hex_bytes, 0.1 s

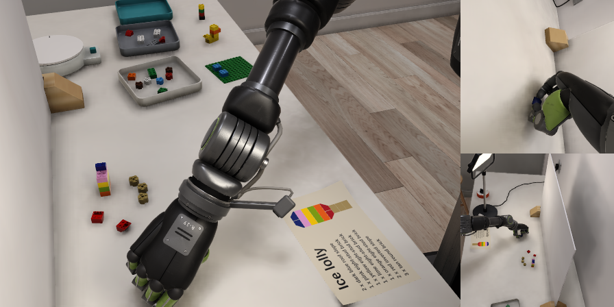R -90 518 373, -33 93 15, -41 0 -91, 6, tips 18 34 97, 22 62 97, 7 50 66, -12 46 59, -25 45 54. Camera 520, -1 61 79, 100 1 0

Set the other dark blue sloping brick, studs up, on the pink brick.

7D97FB7A0800800800FA8800800800800800800800800800800800800800800800
